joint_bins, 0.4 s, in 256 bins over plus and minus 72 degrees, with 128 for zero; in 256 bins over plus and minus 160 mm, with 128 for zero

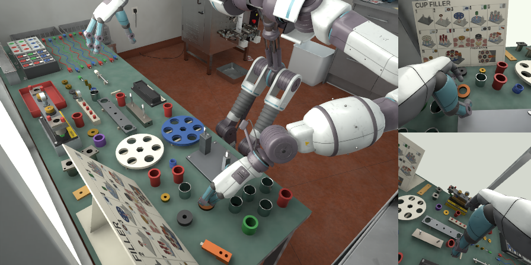R joints 126 52 -88 122 67 -83 70, 677 -148 306, 0 0 -100, 100 0 0, 119, tips 21 -14 152, 30 130 154, 6 130 155. L joints 75 82 -70 111 59 -31 67, 678 413 44, 13 -45 -88, -96 -26 0, 38, tips 22 -18 144, 22 -98 145, 9 -54 92. Torso joints 467. Base. Camera 1019 753 710, -48 -57 -67, -78 62 3

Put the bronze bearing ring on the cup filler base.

128 128 128 128 128 128 128 255 128 128 128 128 128 128 128 128 128 127 126 128 125 128 129 127 82 128 128 127 128 128 128 128 128 128 128 128 128 128
